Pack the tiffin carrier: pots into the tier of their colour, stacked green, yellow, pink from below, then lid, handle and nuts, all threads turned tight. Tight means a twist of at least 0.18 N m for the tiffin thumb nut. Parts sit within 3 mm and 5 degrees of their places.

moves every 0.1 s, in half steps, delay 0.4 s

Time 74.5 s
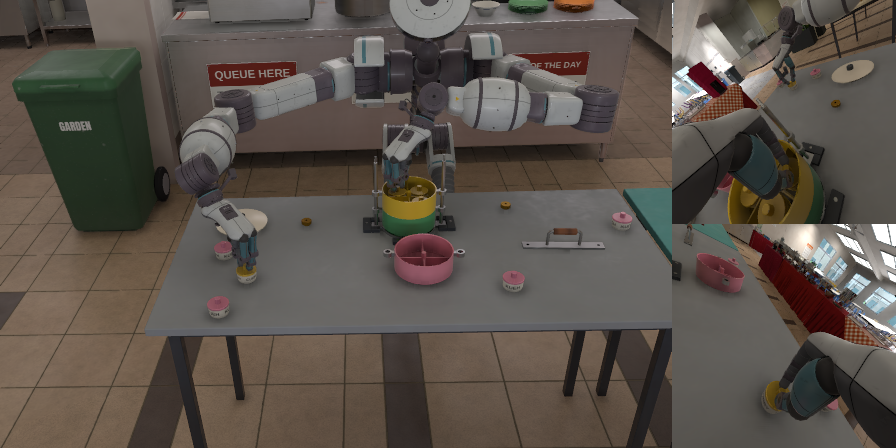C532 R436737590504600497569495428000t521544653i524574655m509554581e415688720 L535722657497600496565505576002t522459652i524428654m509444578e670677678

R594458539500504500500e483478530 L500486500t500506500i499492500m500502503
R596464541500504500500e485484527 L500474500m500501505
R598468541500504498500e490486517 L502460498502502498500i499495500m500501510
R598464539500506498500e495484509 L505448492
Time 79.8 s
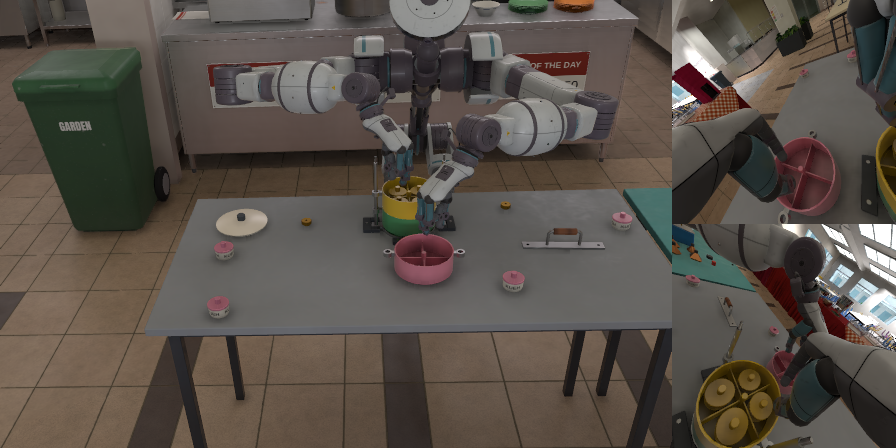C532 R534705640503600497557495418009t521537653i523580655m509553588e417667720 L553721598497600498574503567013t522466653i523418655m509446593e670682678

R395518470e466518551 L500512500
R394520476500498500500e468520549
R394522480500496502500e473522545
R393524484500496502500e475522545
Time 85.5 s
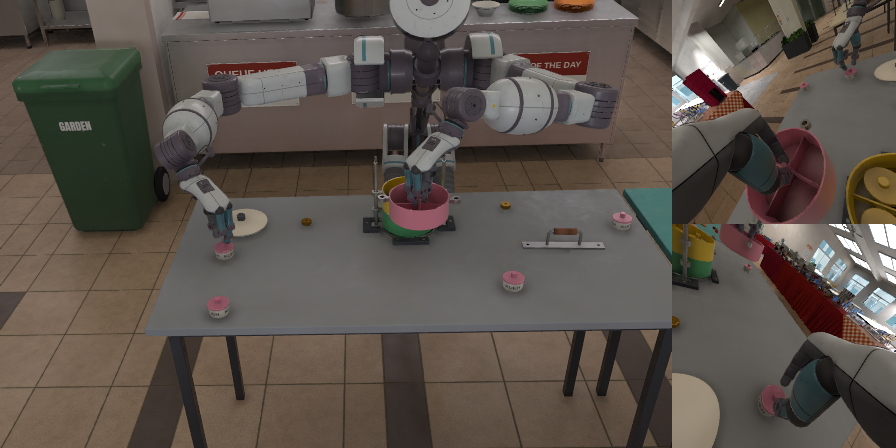C532 R416734617504600497569495428011t521536653i523580655m509555592e401684747 L546704611496600495571506570000t521454653i525427655m509444579e669673678

L500470589e513476511
L502478577e511476511
L500502556
L500514536
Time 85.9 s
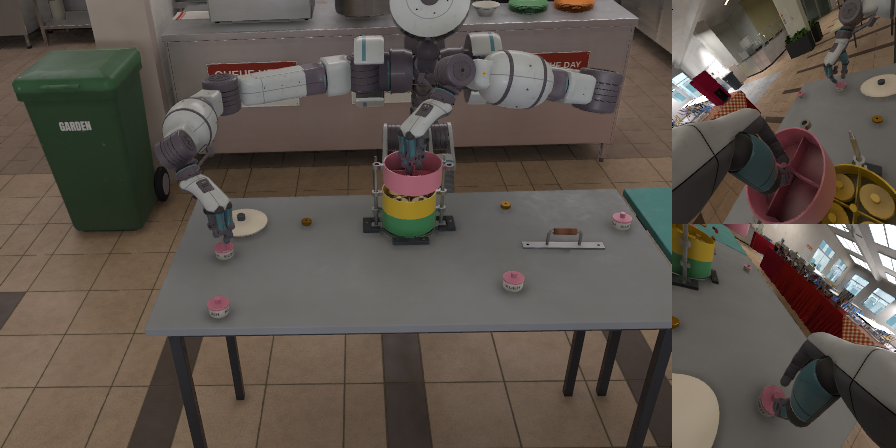C532 R416734617504600496569495428011t521536653i523580655m509555592e401684747 L544691630496600495569506572000t521454653i525427655m509444579e672664680

L500524518
L499522506
L500514500
hold
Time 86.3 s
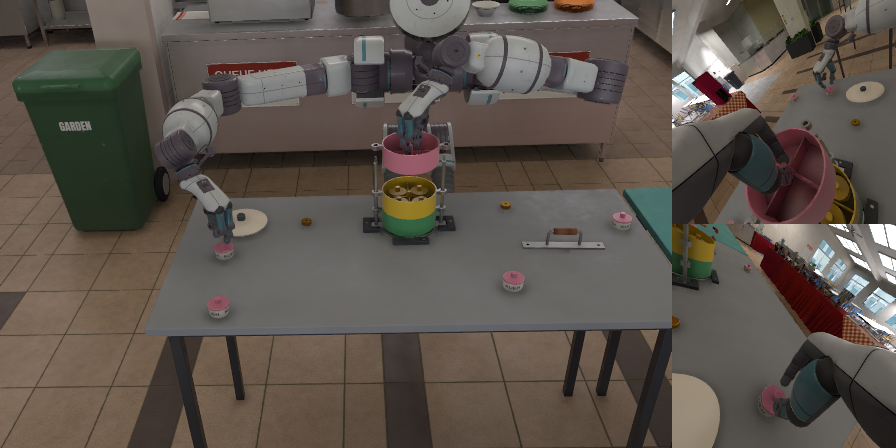C532 R416734617504600496569495428011t521536653i523580655m509555592e401684747 L544687647496600495568506573000t521454653i525427655m509444579e675660683

Lt503491498
hold
hold
L500498500500494500500
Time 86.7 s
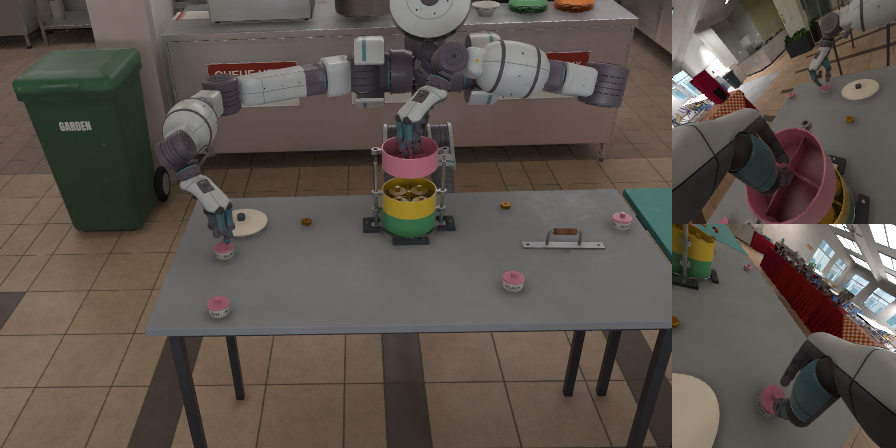C532 R416734617504600497569495428011t521536653i523580655m509555592e401684747 L544691650496600496568505573000t521454653i525427655m509444579e676663683

L500500502498490502500
L500500502498492502500
hold
L500498500
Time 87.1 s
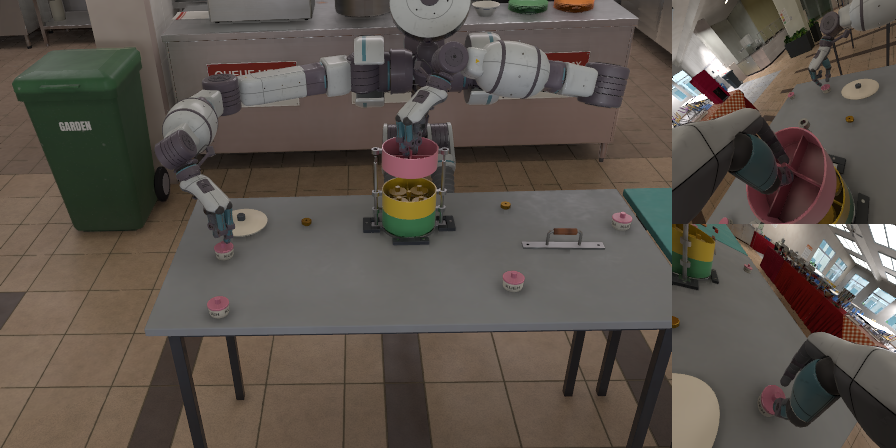C532 R416734617504600497569495428011t521536653i523580655m509555592e401684747 L544691650496600496568505573000t522454653i525427655m509444579e676663683

hold
hold
L498498500500506496500
L498498500501510492500
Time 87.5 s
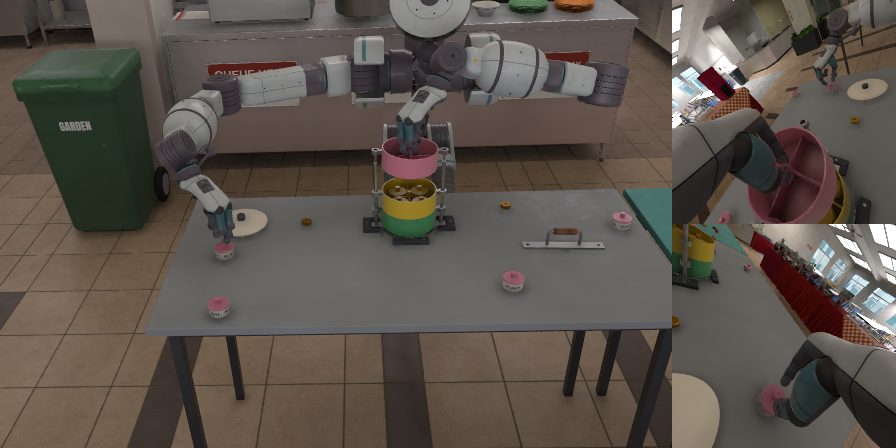C532 R416734617504600497569495428011t521536653i523580655m509555592e401684747 L544692650496600495564507577000t522454653i525427655m509444579e675662683

L498498500501506492500
L500498500
hold
hold
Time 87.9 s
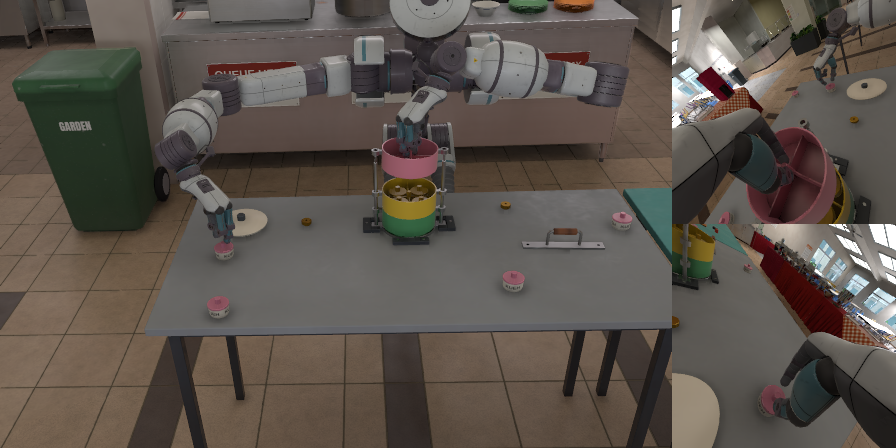C532 R416734617504600497569495428011t521536653i523580655m509555592e401684747 L544692650497600495565506576000t522454653i525427655m509444579e675662683

L500498500
L500500500502502500500
L500504500
L500506498502500502500
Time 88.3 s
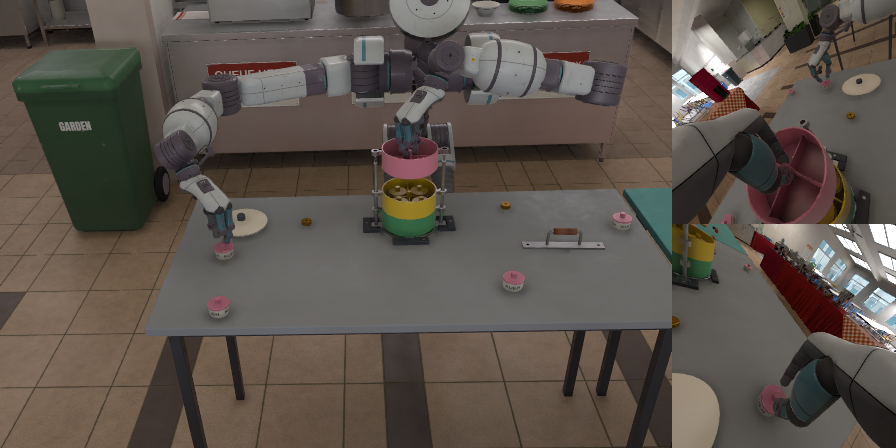C532 R416734617504600497569495428011t521536653i523580655m509555592e401684747 L544692650500600496567503574000t522454653i525427655m509444579e674661682

L500508500
L500510500e504498502
L500510500e500498500
L500508500e502502500
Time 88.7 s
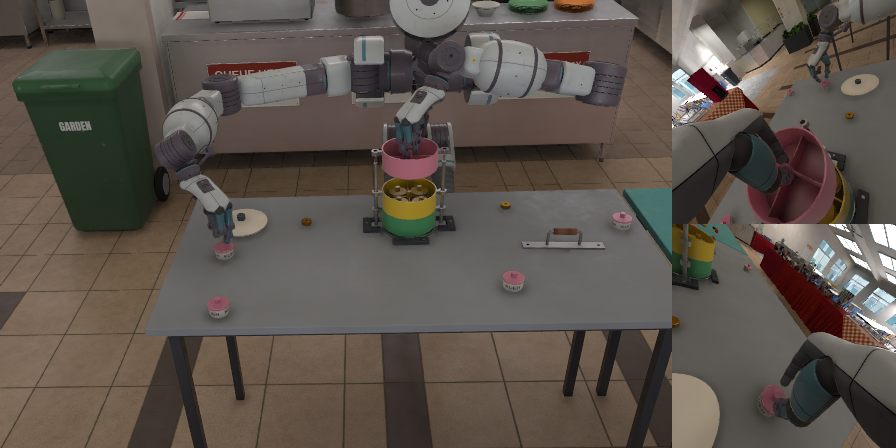C532 R416734617504600497569495428011t521536653i523580655m509555592e401684747 L544692649500600497568502573000t522454653i525427655m509444579e674662682

L500508500
L500508500
L500510500
L502510502
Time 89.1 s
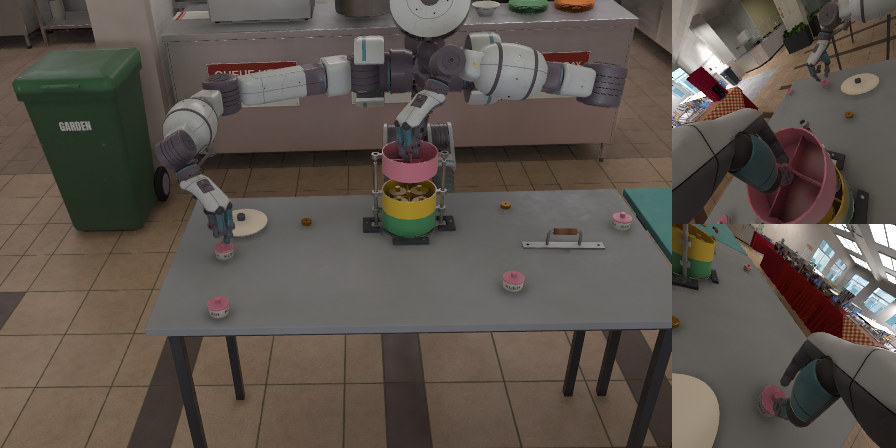C532 R416734617504600497569495428011t521536653i523580655m509555592e401684747 L544694649499600497568503573000t522454653i525427655m509444579e674662682

L502508502
L500508500
L500510500
hold
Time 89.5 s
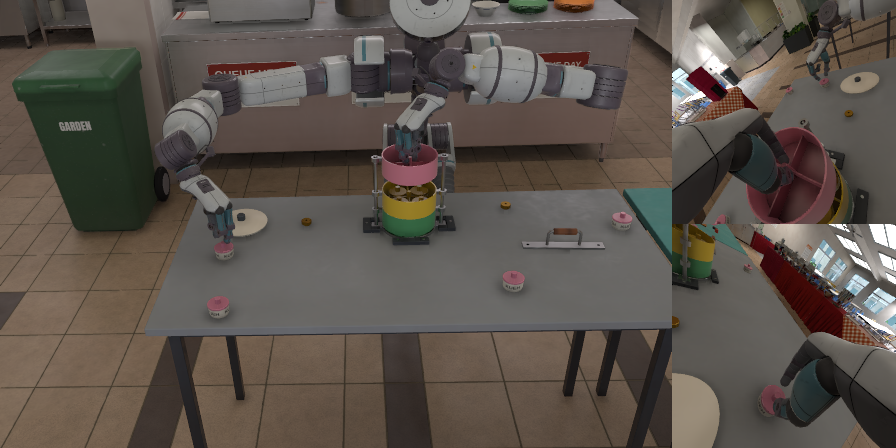C532 R416734617504600497569495428011t521536653i523580655m509555592e401684747 L543697649499600497568503573000t522454653i525427655m509444579e675664682

hold
hold
R500512500t500502500i500498500 L500514500500500498500
R500524500t500503500i500496500 L500532500
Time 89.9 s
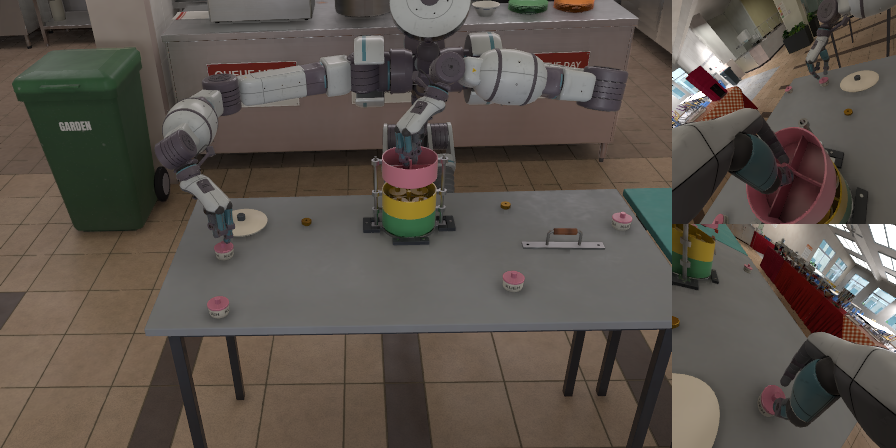C532 R416734617504600497569495428011t521536653i523580655m509555592e401684747 L544699649499600497568503573000t522454653i525427655m509444579e675665682

R500526500502500500500 L498542500
R500516500t500503500i500496500 L500538500
Ri500496500 L500526500
Rt500502500i501496500 L500516500e500504500
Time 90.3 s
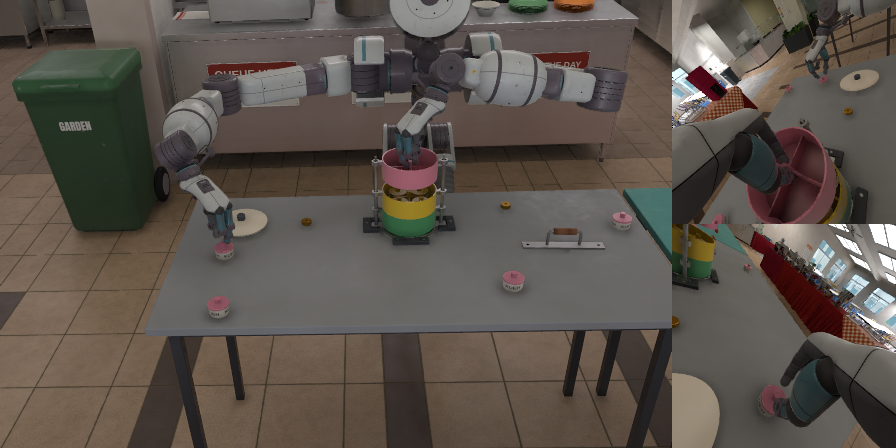C532 R416735617504600496569495428010t521536653i523579655m509555592e401684747 L544700649500600497568502573000t522454653i525427655m509444579e675666682

Rt500503500i501495500 L500506500e502494502
R500502500i501496500 Le500500500
Rt500499500i500499499
Rt500503499i500496498m500499499
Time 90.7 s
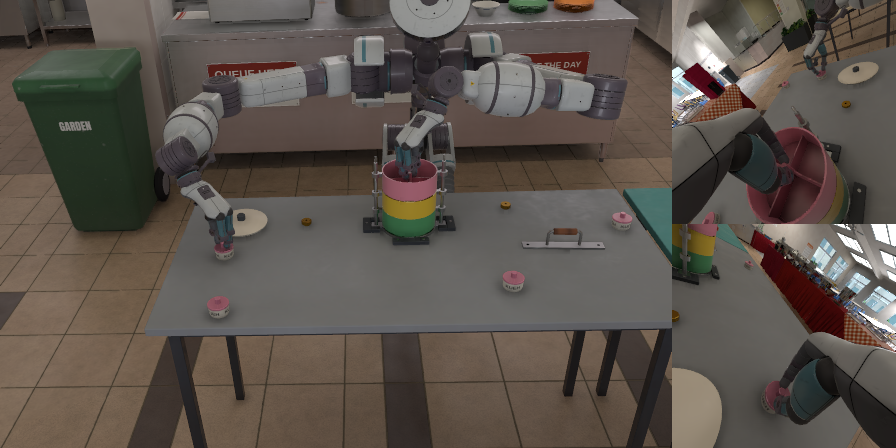C532 R416739617504600497569496428004t521540653i524575655m509555592e401685747 L544709649500600497568502573000t522454653i525427655m509444579e675670681

Rt501507498i501492497m500499496
Rt501510497i501491497
Rt501509498m500500496
Rm500500496
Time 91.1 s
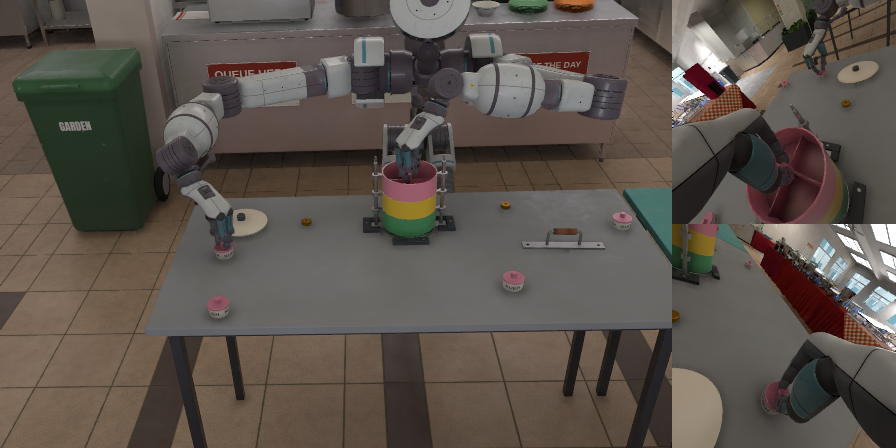C532 R416739617504600497569496428002t521541653i524572655m509555592e401686747 L544709650500600497568502573000t522454653i525427655m509444579e675671681

Rm500500496
Rm500500496
R500498500 Lt501493498i500507498
R502488500m500500496e500490498 Lt500498499i500502499
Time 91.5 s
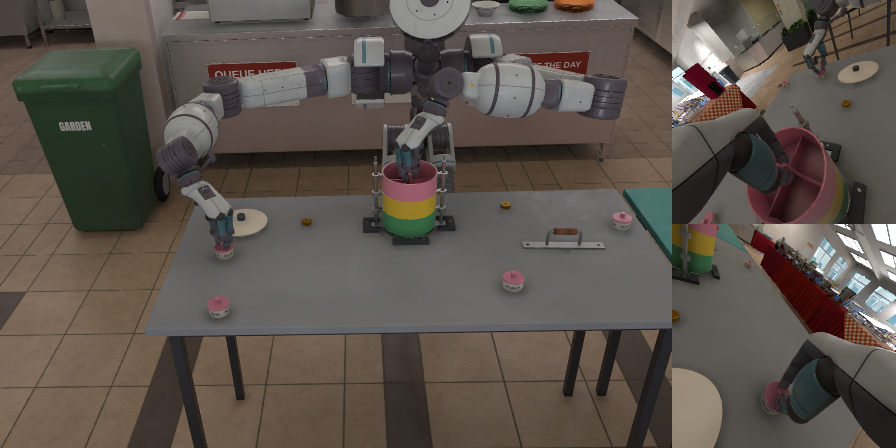C532 R416739617504600497569496428000t521542652i524571654m509554588e401686747 L544709649500600497568502573000t522454653i525427655m509444579e675670681

R508476501 L500498500t500501500i500499500
R528460505
R547454511m500501498 L500498500i500499500
R569448514 L500496500t500501500i500499500
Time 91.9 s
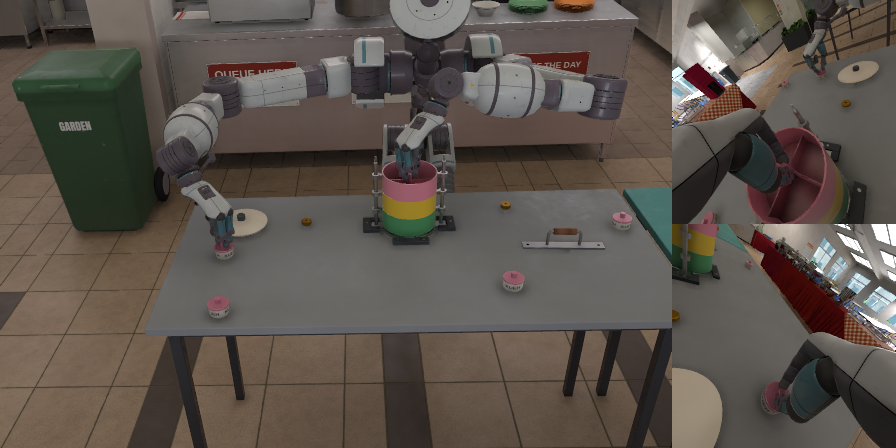C532 R417739617504600497569496428000t521542653i524571654m509554584e401686747 L544709649500600497568502573000t522454653i524427655m509444579e675670681

R587448518 L500494500t501503500i500497500
R595452519e497486508 L500484500t500509500i499493500m500502503
R597456519e497482508 L502472500t500509500i499492500m500500507
R599458519e500482504 L504460496i499495500m500500507
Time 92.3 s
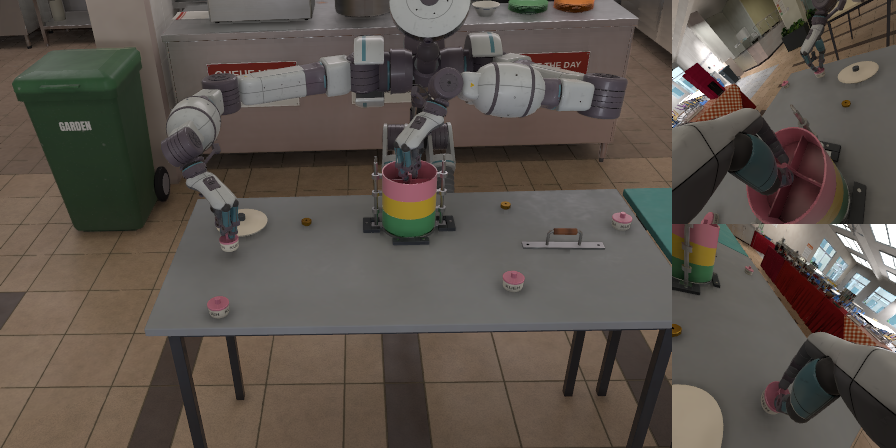C532 R422731619503600497569496428001t521542653i524571654m509554580e400683748 L544709649500600497568502573001t522456654i524425655m509444579e675670681

R599460519500502498500 L509458489i500499500m500500508
R599458517 L523462472i500501500m500500504
R599464519 L539482456m500500503
R601464517500502500500 L554498434m499500503e534508518
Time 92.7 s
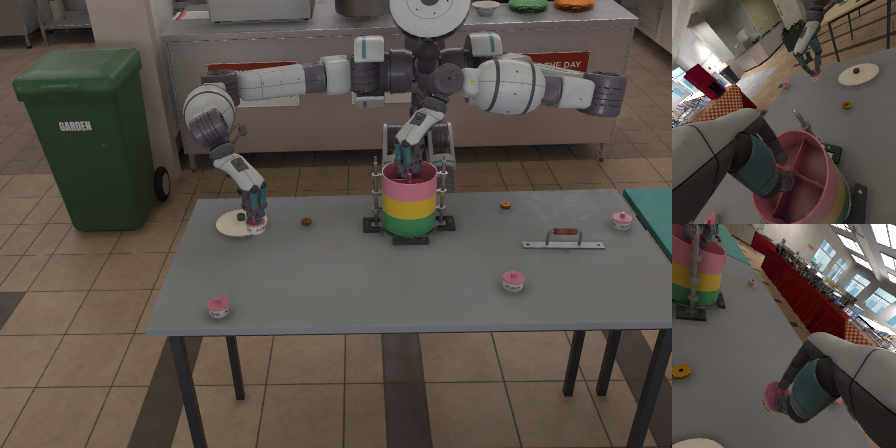C532 R442721623503600497569496428001t521542653i524571654m509555579e400680750 L544706649500600497568502573011t522463654i524419655m509445582e675668681

R601464517e508482479 L565514421
R599462517500502498500e511480475 L570522415
R601460517500502498500e513480469 L568528417m500501502
R599464517e516480466 L564536417
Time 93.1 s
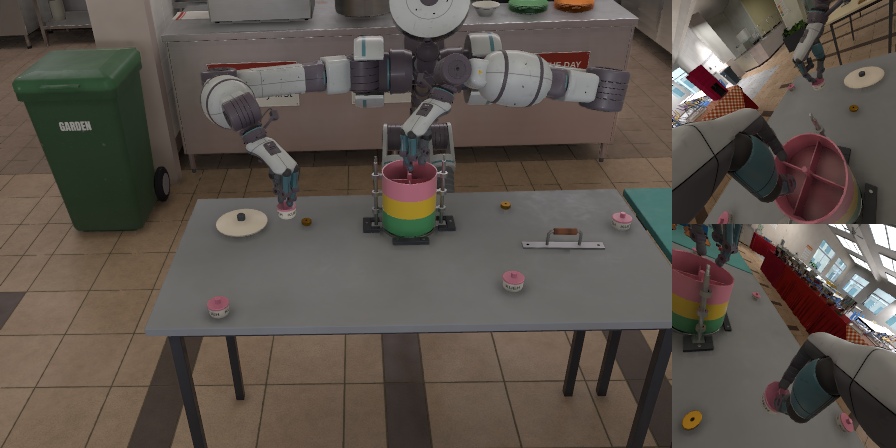C532 R463712627503600497568496427001t521542653i524571654m509555579e400678749 L548698644500600497568502573014t522466653i523418655m509445589e678666683

R599462515500502500500e521480456 L560542414
R599462513e525476453 L560544416
R601460511500502498500e527468453 L559546418
R599462513 L564542417498502502500
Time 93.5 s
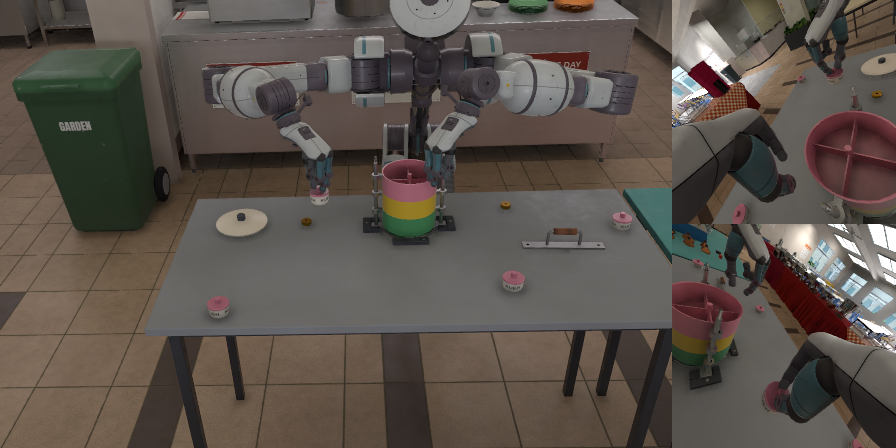C532 R485704631503600497567496426001t521542653i524571654m509555579e403674743 L563703626500600498568502573014t522466654i523418655m508445592e685671687

R599462519 L564540417498506504500
R597470533500502500500 L566538417498508504500
R594472545e528470465 L565536419498508504500
R591476554e527464471 L563540422
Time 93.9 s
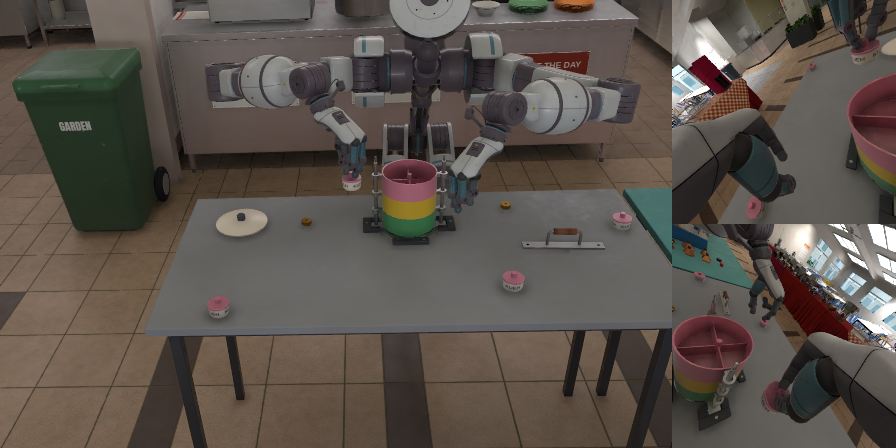C532 R507696634503600497566496425001t521542653i524571654m509555579e408668733 L576712608500600498568501573013t522466654i523418655m508446593e688677689

R586480560e527466473 L558544428498502502500
R580490559 L547548443
R572498554500502498500 L533548459
R556512542 L517540478e494510495
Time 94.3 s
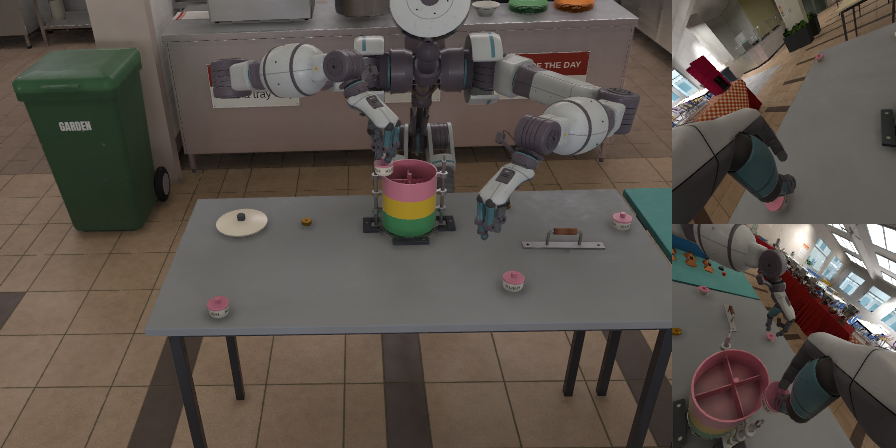C532 R528689641503600497565496424001t521542653i524571654m509555579e415662723 L591720590497600497572504570013t522466654i523418655m508446593e688685689

R537522528 L505528491e500508502
R518526516 L500514498e502504502
R507524507 Le502502502
R502514500
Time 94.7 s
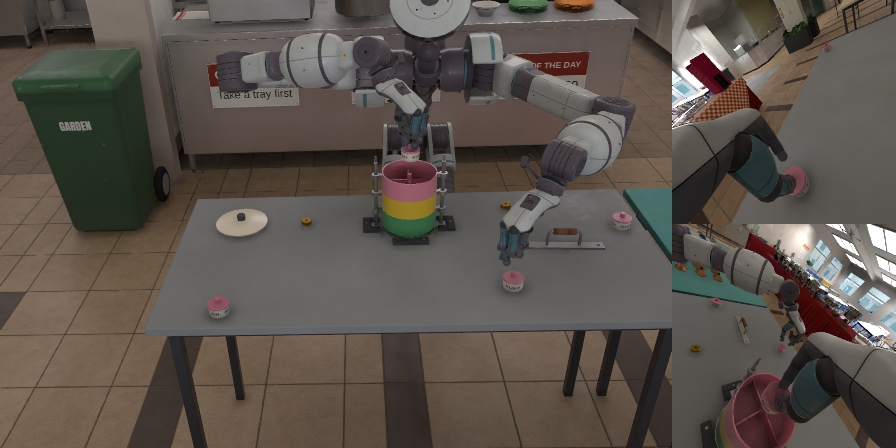C532 R545687654503600497564496423001t521542653i524571654m509555579e421656717 L601730577496600497572505569013t522466654i523418655m508446593e686691687

hold
hold
hold
R500516500 L500512502t500496500i500503500
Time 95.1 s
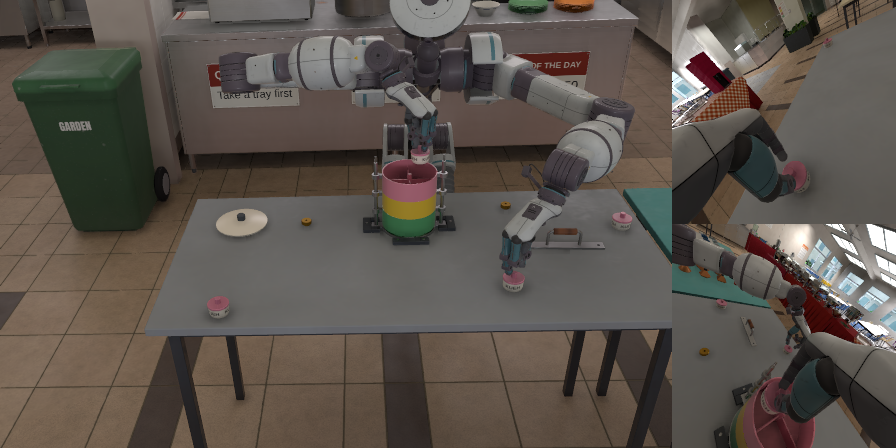C532 R550692658503600497564496423001t521542653i524571654m509555579e423657715 L602734576497600496572505569013t522466654i523418655m508446593e686692687

R498534498 L500522502498500498500t500494500i500504500
R498550498 L500524500i500504500
R500554498e496518500 L500514500500500500500t500495500i500504500
R500550500 L500508500t499495500i500504500
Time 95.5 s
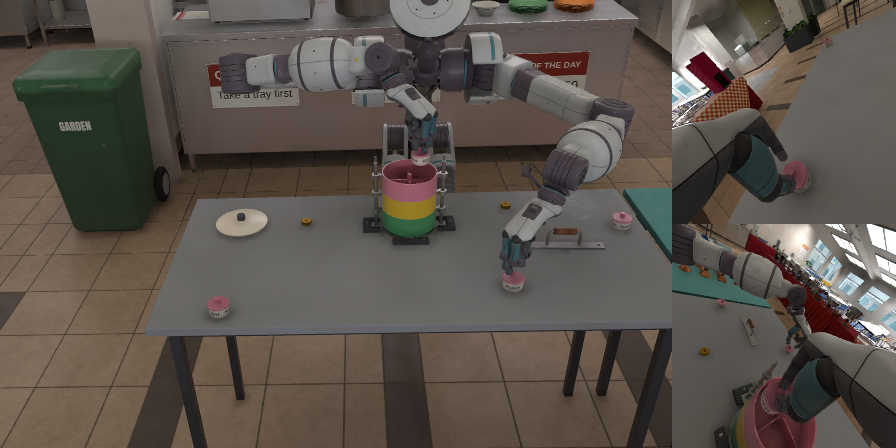C532 R551693658503600497564495423001t521542653i524571654m509555579e423657715 L602734576497600496572505569013t522466654i523418655m508446593e686692687

R500540500 L500502500t500495500i501504500
R500528500t502509498i501492498m500501499 Lt500495499i501505500
R500516498 Lt500499500i500501500
Lt500495498i500504498m500500499
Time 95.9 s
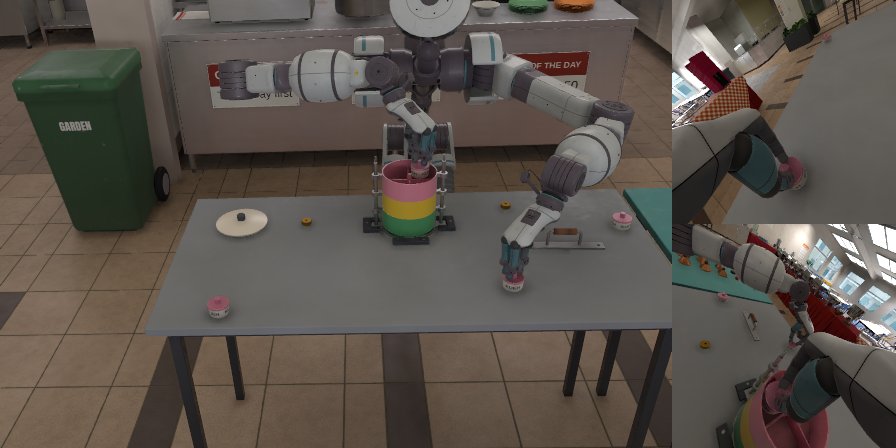C532 R550703657503600497564496423001t521542653i524571654m509555579e422661714 L602738576497600496572505569004t522459654i524423655m508446593e686693687

R500500500500500502500 Lt501491497i501508497m500500496
Lt501489497i501510497
Lt501490497m500500496
Lm500500496
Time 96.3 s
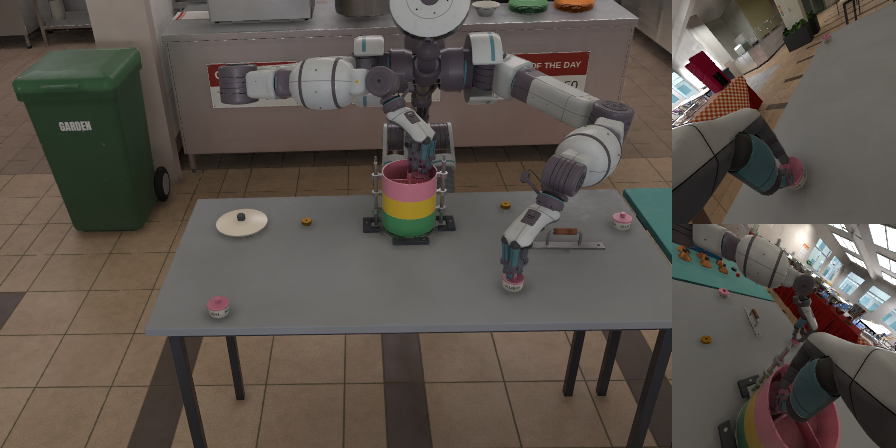C532 R551708657503600497564495423001t522542653i524571655m509556578e422664714 L602738576497600496572505569001t521457654i524426655m508446593e686693687

Lm500500496
Lm500500496
hold
Rt501506498i501494498 L500498500m500500496
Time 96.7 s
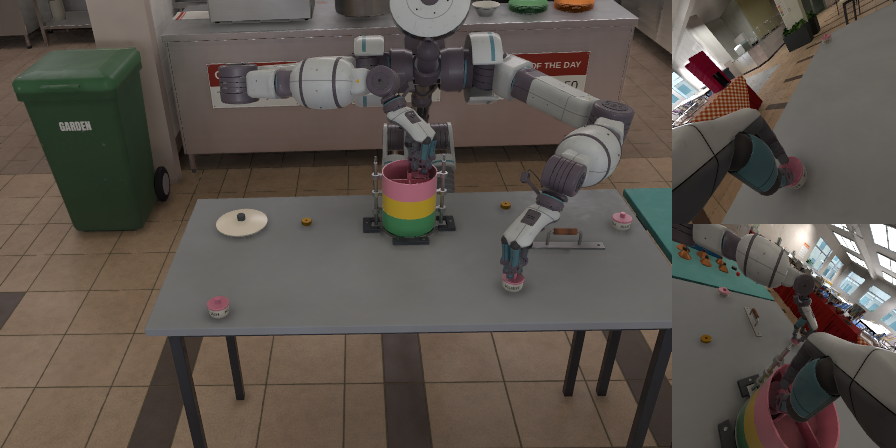C532 R550708657502600497564496423001t522542653i524571655m509556578e422664714 L602739576497600496572505569000t521455653i524426655m508446588e686693687

Rt500502499i500498499 L500488502
R500498500t500499500i500501500 L495472506m500500496
R500496500 L486450519
Rt500499500i500501500 L474436535m500499498e511466505
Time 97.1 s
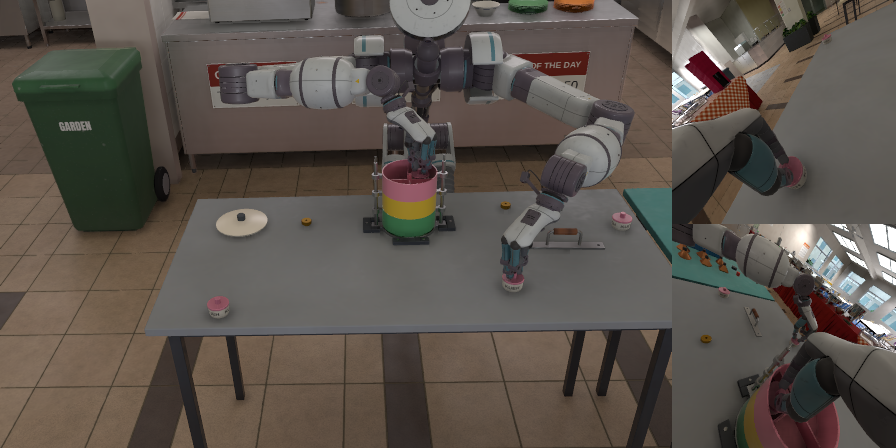C532 R550708657502600497564496423001t522542653i524571655m509556578e422664714 L602739576497600496572505569000t521455653i524426655m508446584e686694687

R500496502i500501500 L460432556500498500500
R500494502t500497500i499503500 L448436571
R500484500t500495500i499506500m500498503 L443440576500496500500
R498474500t500496500i499506500m500499505 L441442576e509466507
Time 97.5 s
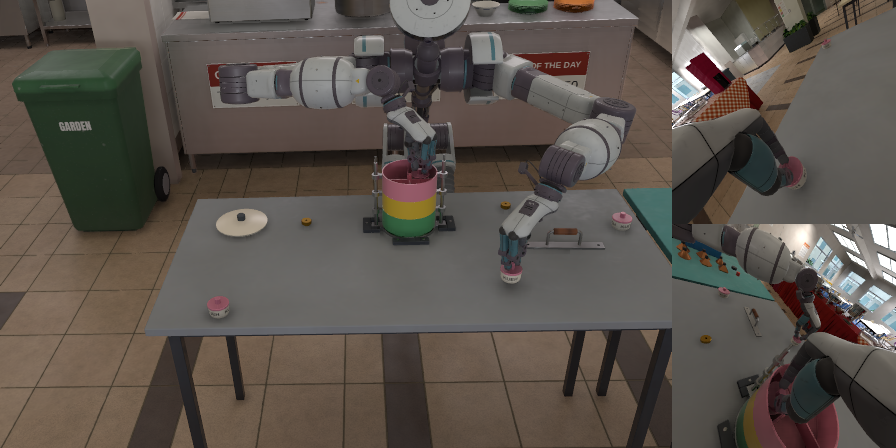C532 R551708657502600497564496423004t521540653i524573655m509556578e422664714 L600731578497600496572505569000t521455653i524426655m509446580e687691688

R496464498t500498500m500499510 L443442576502496500500e506464505
R489458491m500501506e497480508 L443438576502496500500e502462502
R473466475m500500503e490488515 L443438574502496500500
R454478459m499500503e484500520 L442436572502496500500
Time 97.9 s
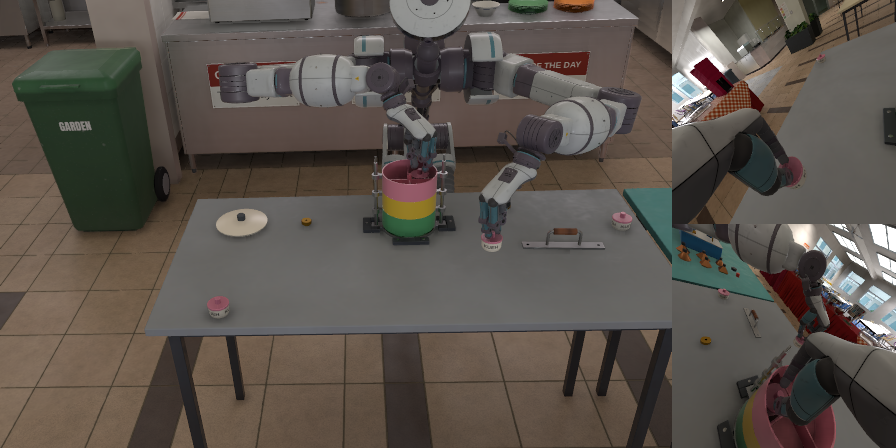C532 R550705657502600497564496423009t521537653i523577655m509555580e422663714 L588718594497600495571505571000t521455653i524426655m509445579e690684690

R436492445500502500500m499500503 L439442574502496500500
R425500433500506500500 L439446578
R419508429500506500500m500500503 L439450580500496500500
R421510429500506500500e482516520 L441452580e475460487
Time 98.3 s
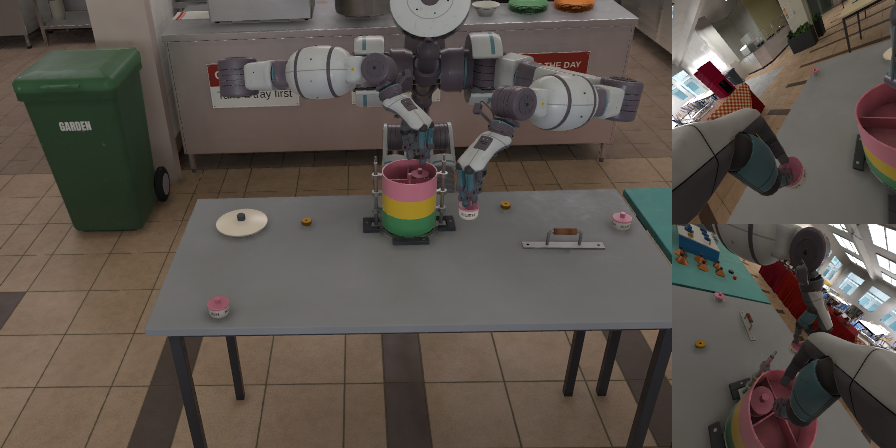C532 R546698654502600497564496423011t521536653i523580655m509555587e421660716 L576704610497600495568505573000t521455653i524426655m509445579e690676690

R421512429498508500500e486510519 L443462576502498500500e473460487
R421514429498510500500m500500501 L448474569502498500500e473468489
R421518429500510502500 L460492554
R419520429500510502500 L472510537
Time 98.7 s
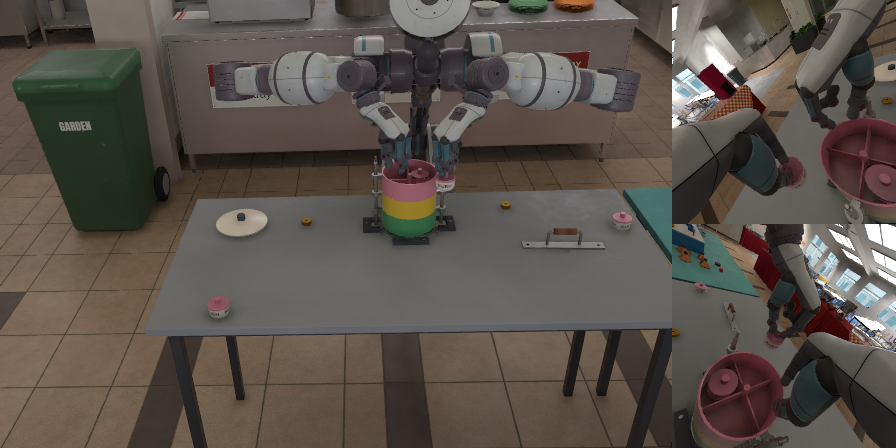C532 R530698639503600497561496421011t521536653i523580655m508555591e417664720 L563693627497600495566506575000t521455653i524426655m509445579e686668688

R421520431498510500500 L486520519
R421520431498510500500 L493520507
R419524435498510502500e498508500 L498512502
R418526439498510502500e498504502 L500504500
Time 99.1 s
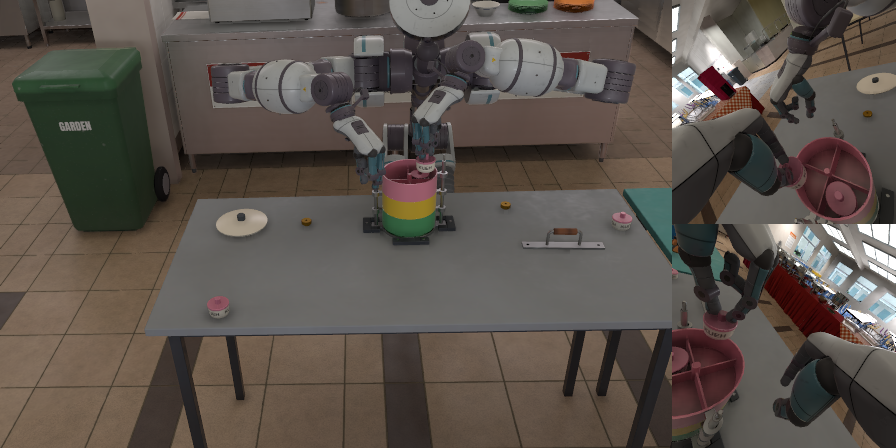C532 R513701623502600497556496417011t521536653i523580655m508554592e414667723 L552689641497600495565505576000t521455653i524426655m509445579e681662686

R416526442498510502500
R416528442498510500500
R416526442500510500500
R414524442500512502500
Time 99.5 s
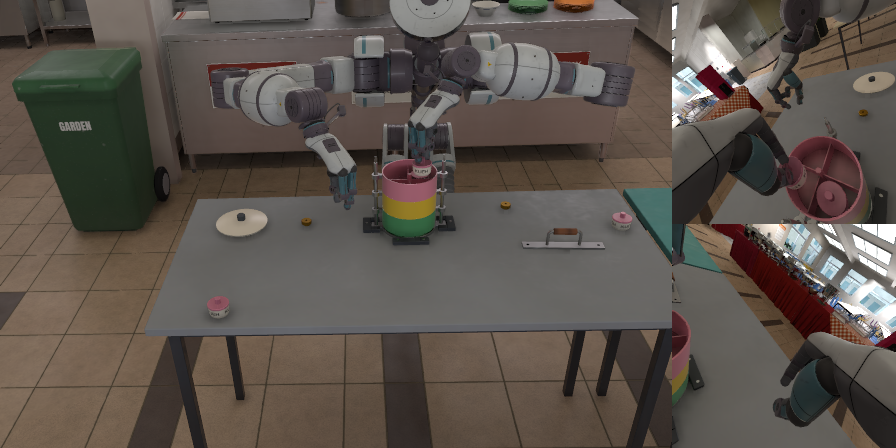C532 R496706608502600497550496413011t521536653i523580655m508554593e414670723 L551692642497600496565505576000t521455653i524426655m509445579e680663685

R416522440498512502500e510508483
R414522440498510502500e512502483
R414522440498510502500
R416520440498510500500 L500500500
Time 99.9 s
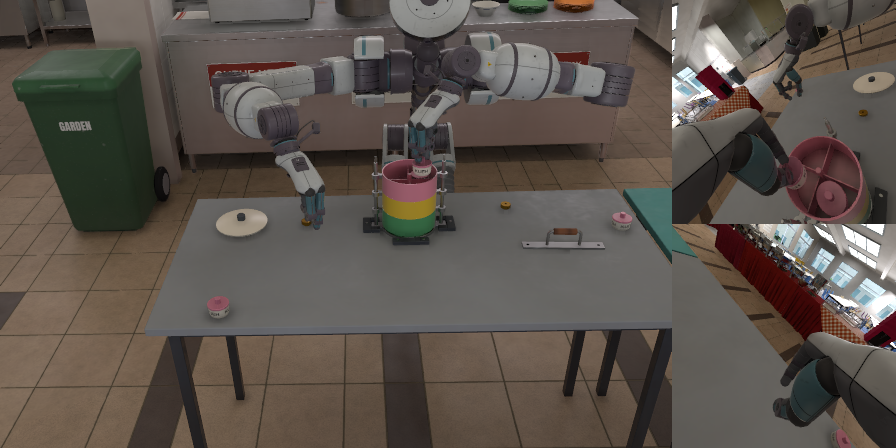C532 R477712596503600497543496410011t521536653i523580655m508554593e414673722 L551692642497600496565505576000t521455653i524426655m509445579e680663685

R414522440500510500500
R416524438500510502500
R416526438498510502500e535506458
R418526441498508502500
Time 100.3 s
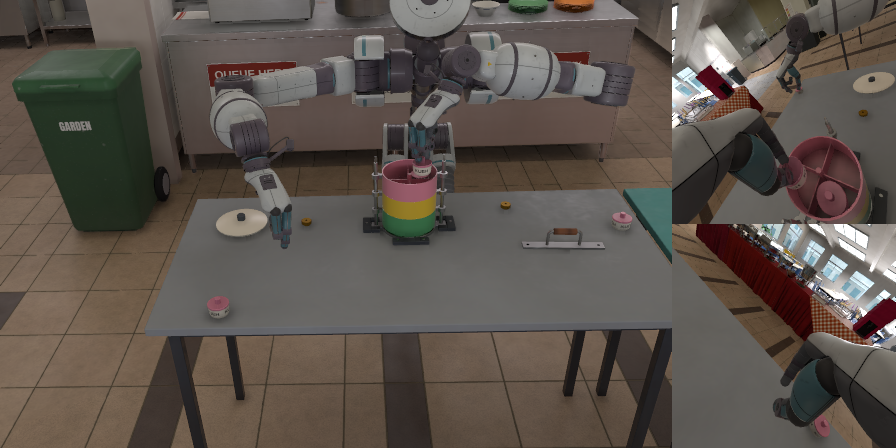C532 R459717582502600496536496407011t521536653i523580655m508554593e417675718 L551692642497600496565505576000t521455653i524426655m509445579e680663685

R420530443498508502500
R428536446498508502500
R441538455
R457538467500504504500
